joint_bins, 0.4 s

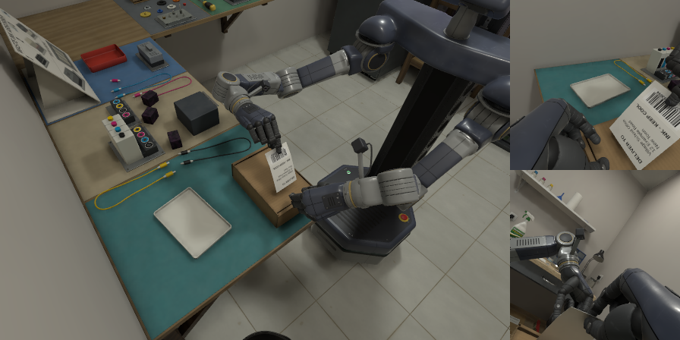R joints 23 77 -39 43 123 -83 -67, 623 -71 1000, 5 74 -67, 8 66 75, 0, tips 16 42 123, 18 52 125, 7 45 62, -10 43 56, -22 42 51. L joints -5 62 8 71 33 -94 18, 631 38 936, -11 -66 -74, -99 17 -1, 9, tips 15 -29 124, 15 -64 125, 6 -44 74, -10 -40 66, -21 -39 60. Torso joints 397. Base. Camera 985 298 1562, -39 -49 -78, -79 61 1

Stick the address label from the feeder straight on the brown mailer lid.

140 117 126 157 119 153 154 1 128 128 128 128 128 128 128 128 128 128 128 128 128 128 128 126 127 127 130 126 129 131 26 128 128 128 128 128 128 128 128 128 128 128 128 128 128 128 128 128 128 128
